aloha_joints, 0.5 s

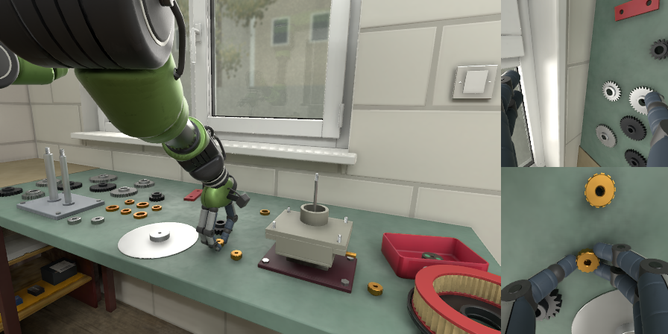R joints -24 -15 85 -34 -40 -125, 378 -135 17, 0 0 -100, -98 19 0, 15, tips 0 -15 145, 12 17 146, -12 16 146. L joints 5 2 112 -1 -111 -6, 563 261 288, 69 1 -72, -72 1 -69, 126, tips 0 75 145, 12 -74 147, -12 -74 147. Torso joints 823. Base. Camera -121 -441 315, 89 41 -21, 42 -91 2
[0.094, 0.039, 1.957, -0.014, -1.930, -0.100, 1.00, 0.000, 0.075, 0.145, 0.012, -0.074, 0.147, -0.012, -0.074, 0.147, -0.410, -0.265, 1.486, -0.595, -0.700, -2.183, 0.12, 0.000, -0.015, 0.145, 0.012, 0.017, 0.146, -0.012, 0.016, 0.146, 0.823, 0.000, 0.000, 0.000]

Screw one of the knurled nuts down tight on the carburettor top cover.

[0.094, 0.039, 1.958, -0.014, -1.930, -0.100, 1.00, 0.000, 0.075, 0.145, 0.012, -0.074, 0.147, -0.012, -0.074, 0.147, -0.411, -0.316, 1.682, -0.515, -0.823, -2.293, 0.00, 0.000, -0.006, 0.141, 0.012, 0.010, 0.144, -0.012, 0.007, 0.143, 0.823, 0.000, 0.000, 0.000]
